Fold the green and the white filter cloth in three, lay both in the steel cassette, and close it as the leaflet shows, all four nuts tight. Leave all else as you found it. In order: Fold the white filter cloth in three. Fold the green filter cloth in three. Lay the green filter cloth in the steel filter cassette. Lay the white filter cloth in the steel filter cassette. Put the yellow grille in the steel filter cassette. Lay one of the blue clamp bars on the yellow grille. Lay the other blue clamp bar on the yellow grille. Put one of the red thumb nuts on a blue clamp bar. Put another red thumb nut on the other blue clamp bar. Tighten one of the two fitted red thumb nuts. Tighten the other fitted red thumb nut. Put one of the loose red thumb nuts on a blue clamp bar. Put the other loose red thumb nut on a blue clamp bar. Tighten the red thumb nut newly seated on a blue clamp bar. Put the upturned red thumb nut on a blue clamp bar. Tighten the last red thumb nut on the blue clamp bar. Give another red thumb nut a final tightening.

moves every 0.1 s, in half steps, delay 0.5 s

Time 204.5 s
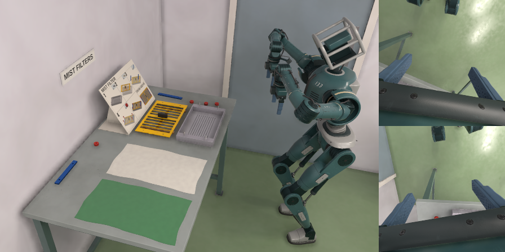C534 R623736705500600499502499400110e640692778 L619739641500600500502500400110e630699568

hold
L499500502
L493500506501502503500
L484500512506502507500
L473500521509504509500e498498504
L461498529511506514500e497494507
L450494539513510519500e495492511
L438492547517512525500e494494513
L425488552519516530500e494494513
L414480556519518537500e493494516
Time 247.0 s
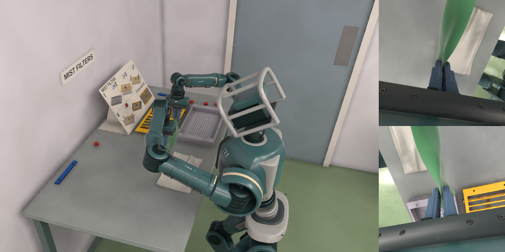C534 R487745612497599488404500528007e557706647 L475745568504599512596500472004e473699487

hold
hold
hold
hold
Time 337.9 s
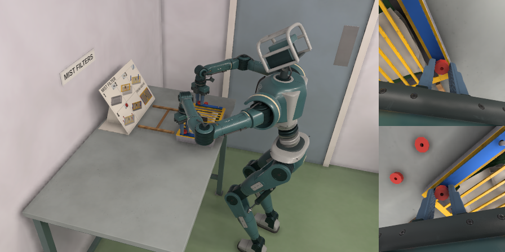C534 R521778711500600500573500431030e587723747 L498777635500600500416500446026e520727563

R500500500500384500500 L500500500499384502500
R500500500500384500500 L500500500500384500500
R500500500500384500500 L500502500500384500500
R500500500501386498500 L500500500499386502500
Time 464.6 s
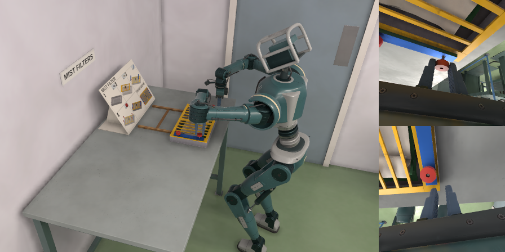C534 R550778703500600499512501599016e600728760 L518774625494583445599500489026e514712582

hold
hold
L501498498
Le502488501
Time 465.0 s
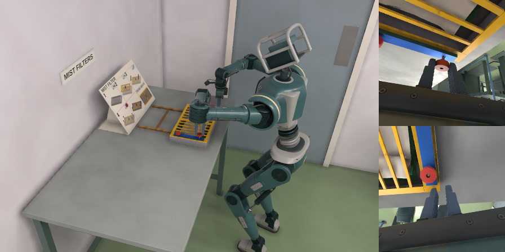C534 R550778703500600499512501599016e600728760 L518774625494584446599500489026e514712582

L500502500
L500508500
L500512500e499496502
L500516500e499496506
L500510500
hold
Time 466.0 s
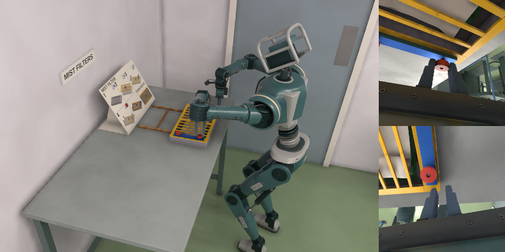C534 R550778703500600499512501599016e600728760 L518776624494583445599500490026e514710582

hold
R500500500500500500506 L500500500500500500512
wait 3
R500496500500488500507 L500502500503490503500e502494496
R500482500500452500500 L503504499510456511500e506484485
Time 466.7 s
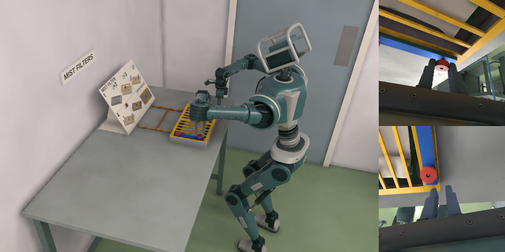C534 R550778703500600499512501599016e600728760 L518776624494584445599500489026e514710582

R498472499501418498506 L504504500517426521500
R496472498501402498500 L506504501520414524500
R491480496501398498500 L506504501519412526500e516500454
R484488497500398500500 L504502502519412526500
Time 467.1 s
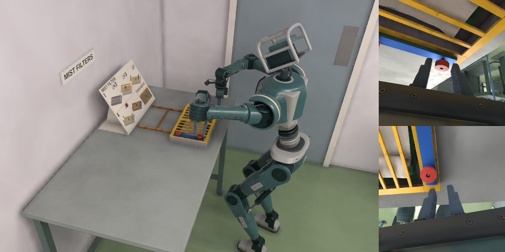C534 R550778703500600499511501599026e600728760 L518776624494584445599500490038e514710582

R480496496500400500505 L502500501520412524500
R476500494501398498500 L500502500520412524500
R475502493501398498503 L499502502517412525500
R475504493500400500500 L498500504517412525500
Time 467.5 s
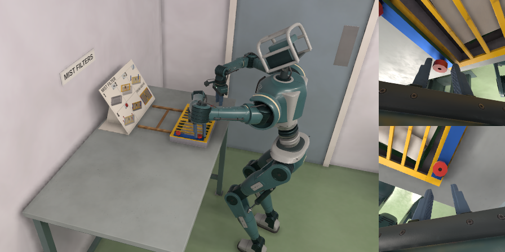C534 R549773703500600500454500589035e600725759 L519777624508590457590512541038e516709577

R478506495500404500500 L497500503519412526500
R483514495500416500500 L496500500519412526500e534512447
R488522497500432500500 L496500500517422521500
R494530499500448500500 L496500500510454511500
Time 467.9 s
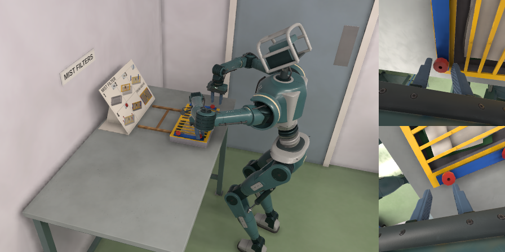C534 R545772702500600500406500535043e597724757 L519777624513597477544515588038e520710565

R497528501500464500500 L498500499
R500518500500482500500
R500506500500494500500 L500500500500500500500
hold
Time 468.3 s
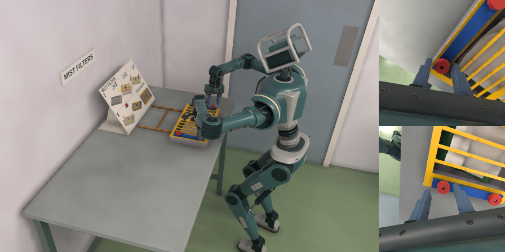C534 R541774701500600500404500472043e594725754 L519777625503600496481504598038e527713554

hold
R500500500500500500487
R502500501500508500473 L498498499500508500478
R502500501500542500500 L498498499500544500500
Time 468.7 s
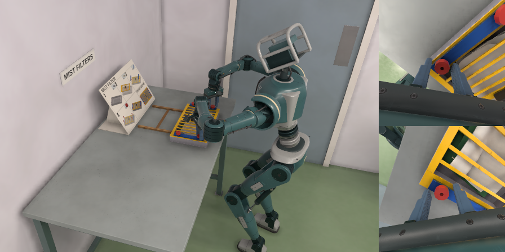C534 R540779701500600500413500451043e594727754 L518777625500600500468500595038e529714551

R500500500500580500500 L500498500500584500500
R499500502500598500500 L500500500500604500500e499496502
R499500502499602502500 L500500500501608498500
R499500502499604502500 L500500500501610498500
R499500502500604500500 L501500498501610498500
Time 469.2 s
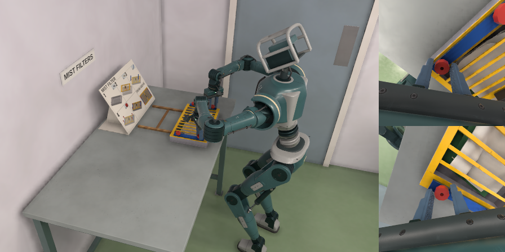C534 R540779701500600500410500456028e594727754 L518777625500600500473500596028e529714551

R502500501502604501500 L501498498501610498500e501498503
R502500501502602501500 L501498498501608498500
R502500501502602501500 L501498498501608498500
R502500501502604501500 L501498498501610498500
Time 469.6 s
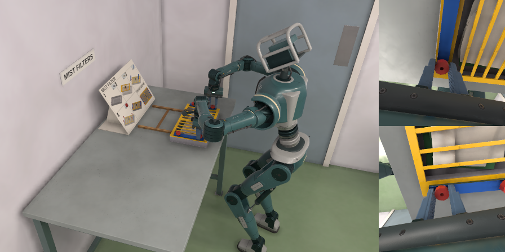C534 R540779701500600500403500523026e594728754 L518777625500600500545500589026e529714551

R502500501502604501500 L501498498499610497500e499496502
R502500501502602501500 L499498497499608497500
R502500501504602502500 L499498497499608497500
R502500501504602502500 L498498499499610497500
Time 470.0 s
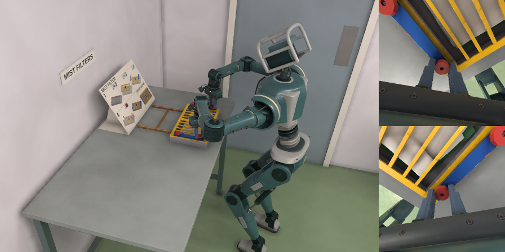C534 R540779701501600499445501583026e594729754 L518777625499600500595501531026e529714551

R503500499502604501500 L498498499499610497500
R503500499502604501500 L498498499499610497500e498494504
R503500499502602501500 L498498499499608497500
R501500498500596500500 L498498499499608497500
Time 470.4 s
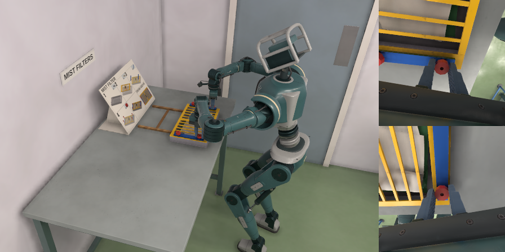C534 R540779701501600499516501599026e594730754 L518777625499600500589501454026e529714551

R501500498500560500500 L498498499499608497500
R501500498500524500500 L498498499500610500500
L498498499500610500500e500496500
L498498499501608498500
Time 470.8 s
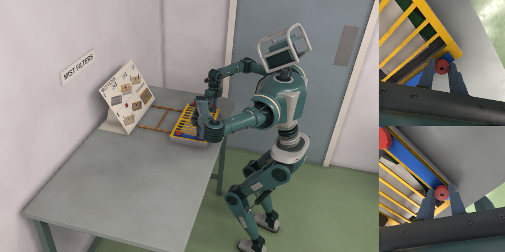C534 R540779701500600500579500561026e594731754 L518777625500600500529500404026e529715551

L498498499501610498500
L500498500501602498500
L499498502500562500500
L499498502500514500510
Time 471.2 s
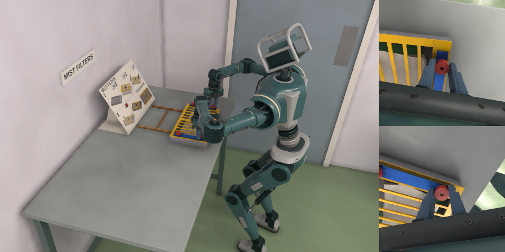C534 R540779701500600500596500529026e594732754 L518777625500600500453500412026e529715551

L500498500500458500507
L500498500500414500500e501496498
L500500500500392500500
L500500500499386502500
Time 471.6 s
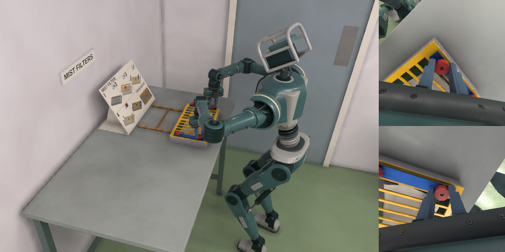C534 R540779701500600500596500529026e594732753 L518777625500600499406500466026e529715551

L500500500499384502500e501496498
L500500500499384502500
L500500500500386500500
L501500498500386500500
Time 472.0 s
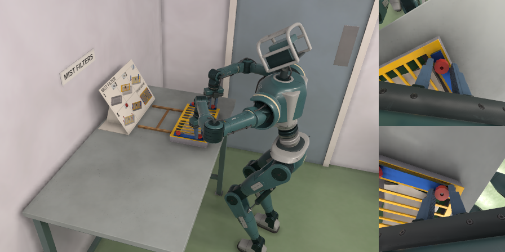C534 R540779701500600500596500529026e594732754 L518776625500600500425500434033e529715551

L501500498499384502500e502498496
L500500500499384502500
L499500502499384502500
L500500500499384502500e500496500
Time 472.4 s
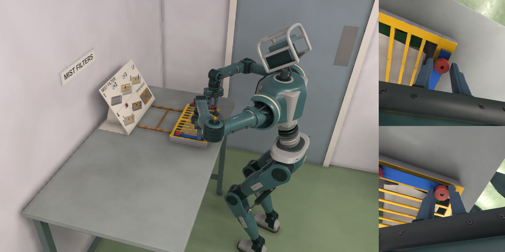C534 R540779701500600500596500529026e594732753 L518776625500600499498499400033e529715551

L500500500499384502500
L500500500499384502500
L501500498499384502500
L501500498499386502500e502496496
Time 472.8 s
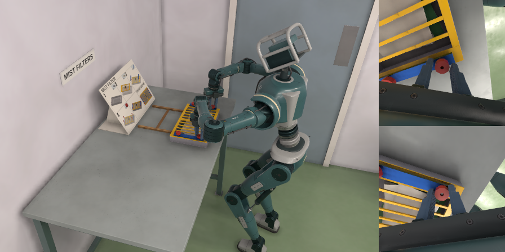C534 R540779701500600500596500529026e594732753 L518777625500600499573499432033e529715551

L500500500499386502500
L500500500499384502500
L500500500499384502500
L500500500499384502500e501498498
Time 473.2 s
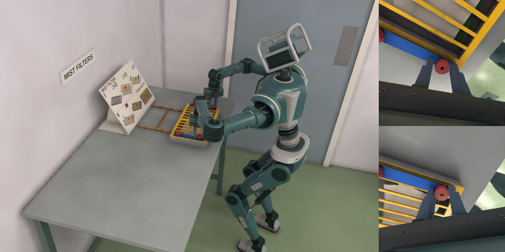C534 R540779701500600500596500529026e594732753 L518777625500600499600500509033e529714551

L500500500499384502500
L500500500499386502500
L501500498499386502500e502498496
L500500500499386502500
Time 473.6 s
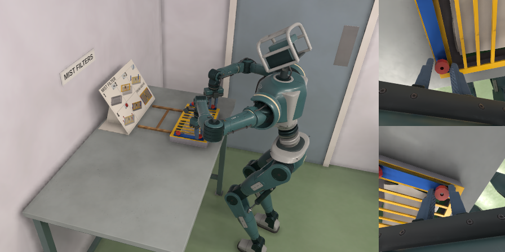C534 R540779701500600500596500529026e594732753 L518777625500600499560500580033e529714551

L500500500499384502500
L500500500499384502500e500496500
L500500500499384502500
L500498500499392502500
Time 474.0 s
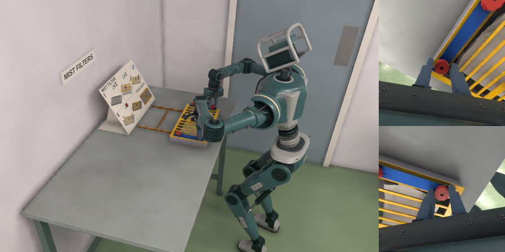C534 R540779701500600500596500529026e594732753 L518777625500600499482501598033e529714551

L500500500500430500500
hold
hold
hold
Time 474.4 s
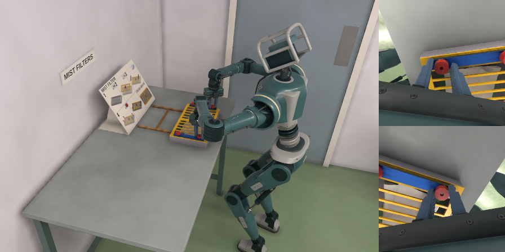C534 R540779701500600500596500529026e594732754 L518777625500600499415500552033e529714551

L501500498500546500483
L501500498501592498500e502498496
L500500500501614498500
L500500500501616498500
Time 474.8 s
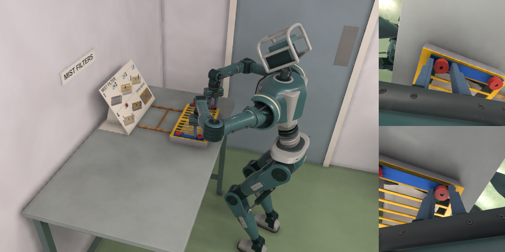C534 R540779701500600500596500529026e594732753 L518777625500600499401500514033e529714551

L500500500501616498500e500498500
L500500500501616498500
L500500500501616498500
L500500500501616498500
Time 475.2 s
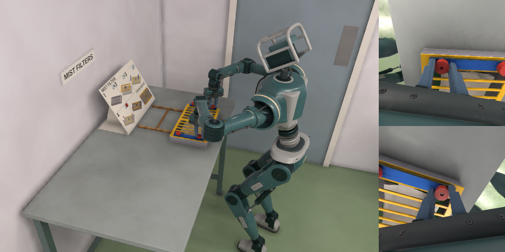C534 R540779701500600500596500529026e594732753 L518777625500600500415501553026e529714551

L500500500501616498500e501496498
L500500500501616498500
L500500500501616498500
L500500500501614498500
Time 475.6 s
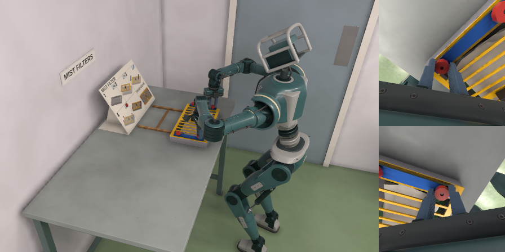C534 R540779701500600500596500529026e594732753 L518777625500600500483500598025e529714551

L500498500501616498500
L500498500501616498500e501498498
L500498500501616498500
L500498500501614498500
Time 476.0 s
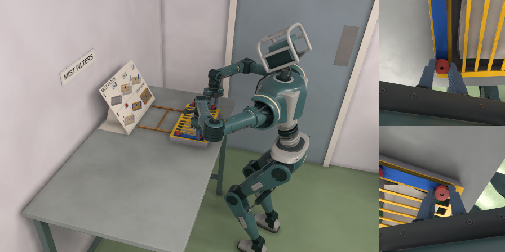C534 R540779701500600500596500529026e594732753 L518777625500600500561501579025e529714551

L500498500500616496500
L500498500500616496500e500496500
L500498500501616498500
L500498500501616498500
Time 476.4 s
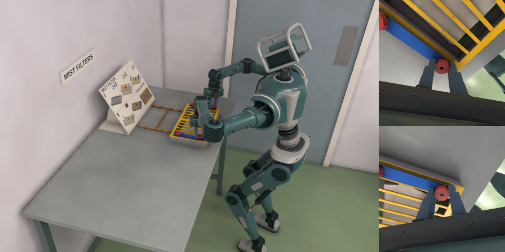C534 R540779701500600500596500529026e594732754 L518777625499600499600501508025e529715551

L500498500499616497500
L500498500499616497500e498494504
L500498500499616497500
L500498500499616497500
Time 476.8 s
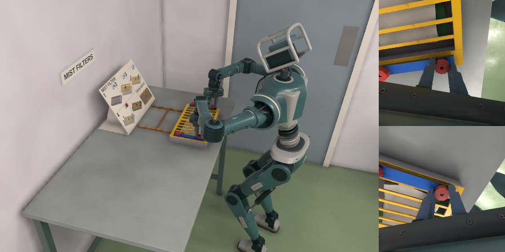C534 R540779701500600500596500529026e594732754 L518777625499600500573500431025e529715551

L500498500499616497500
L500498500499616497500e498496499
L500498500501614498500
L500498500501606498500
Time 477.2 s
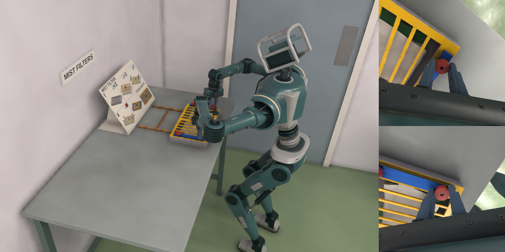C534 R540779701500600500596500529026e594732754 L518777625499600500497500400025e529715551

L500498500500566500500
L500498500500516500510
L500498500500458500508
L500498500500414500500e501498498
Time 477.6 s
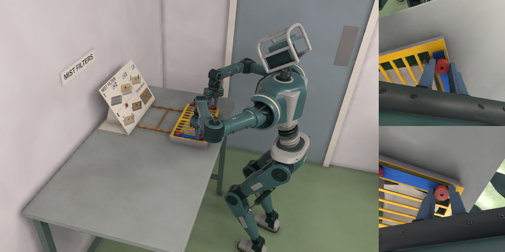C534 R540779701500600500596500529026e594732754 L518777625500600500424500435025e529715551

L500500500500392500500
L500500500499386502500
L501500498499386502500e501496503
L501502498499384502500
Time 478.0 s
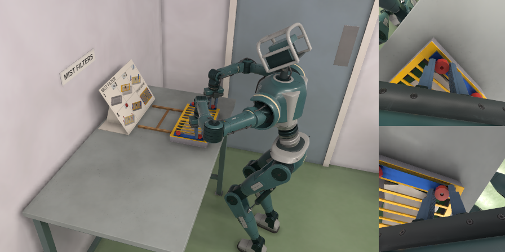C534 R540779701500600500596500529026e594732754 L518777625500600499407499464030e529715551

L500500500499384502500
L500500500500384500500
L500500500502384501500e502496501
L500500500499384502500
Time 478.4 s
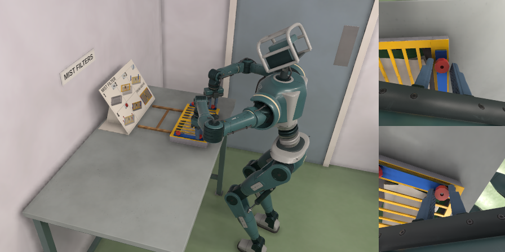C534 R540779701500600500596500529026e594732753 L518776625500600499458499409033e529715551

L500500500499386502500
L501500498499386502500
L501500498499384502500
L500500500499384502500e499494502
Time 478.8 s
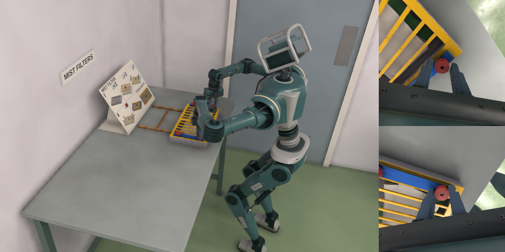C534 R540779701500600500596500529026e594732753 L518777625500600500539500408033e529715551

L500500500499386502500
L500498500501386503500
L500500500499384502500
L500500500499384502500e499496502
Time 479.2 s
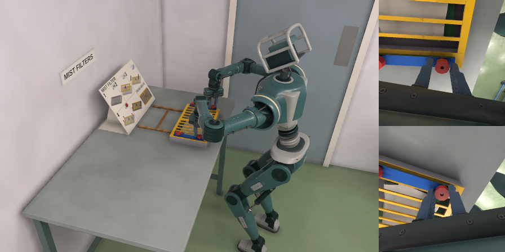C534 R540779701500600500596500529026e594732754 L518777625500600499594500467033e529715551

L500500500499386502500
L500500500501384503500
L501500498500384500500
L501500498500384500500e501496503
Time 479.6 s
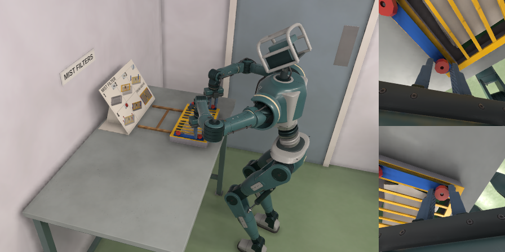C534 R540779701500600500596500529026e594732753 L518776625500600500588500548033e529714551

L500500500499384502500
L500500500499384502500
L500500500499386502500
L500500500499384502500e499494502
